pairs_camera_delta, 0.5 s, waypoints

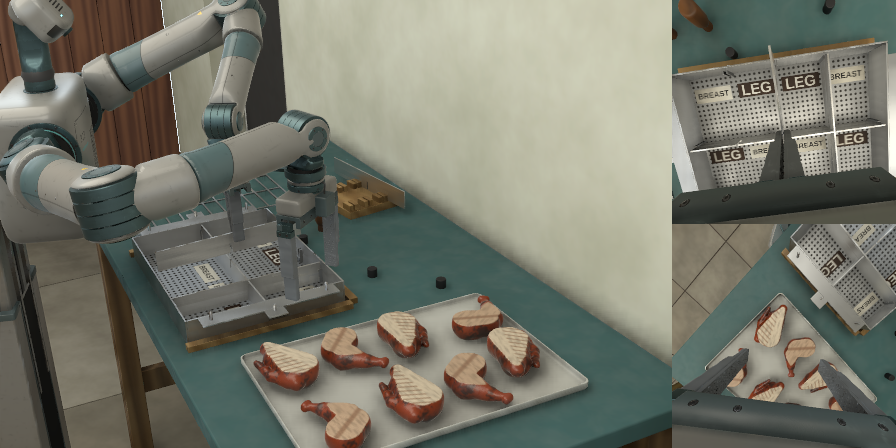R -41 89 1611, 5 91 40, 48 -38 79, 128. L -214 23 2011, 8 91 42, 42 35 -84, 2. Base. Camera 929, -5 -91 -40

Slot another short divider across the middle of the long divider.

R: position x=+0 y=+0 z=+0 | L: position x=-2 y=+12 z=+4 grip=-2 | base forward=+0 left=+0 turn_left=+0.0
